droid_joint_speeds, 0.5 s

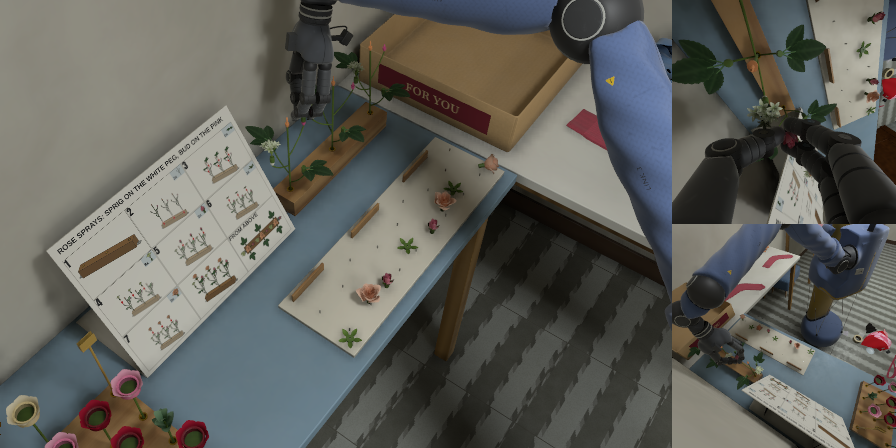R joints -4 128 -47 62 -37 74 -10, 426 -1066 220, 25 23 -94, -11 97 21, 0, tips 0 -10 176, 15 9 177, -15 6 178. Torso joints 474. Base. Camera 730 -61 1183, -22 -58 -78, -94 35 0

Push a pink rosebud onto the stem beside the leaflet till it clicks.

[0.03, 0.22, -0.13, 0.37, 0.31, -0.44, 0.27, 1.00, 0.000, 0.003, -0.001, 0.000, 0.000, 0.000, 0.000, -0.002, -0.001, 0.000, 0.000, 0.000, -0.004]
